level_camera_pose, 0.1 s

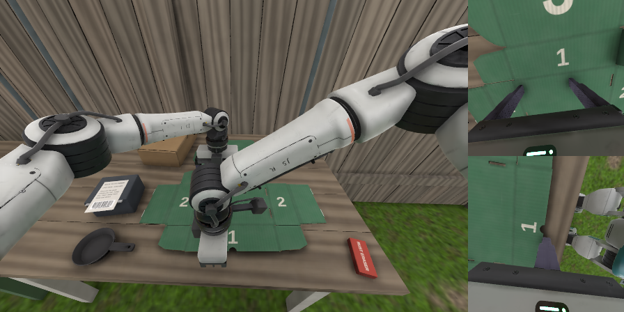R -36 450 158, 0 100 -1, 0 -1 -100, 0. L -53 455 389, 0 99 -12, 100 0 -1, 120. Base. Camera 471, 0 62 78, 100 0 0
R491612290500600499500499400000 L487614347500599488600500499120 B500500500

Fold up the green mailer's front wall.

R491609292500600507500507400000 L487617347500599486600500499120
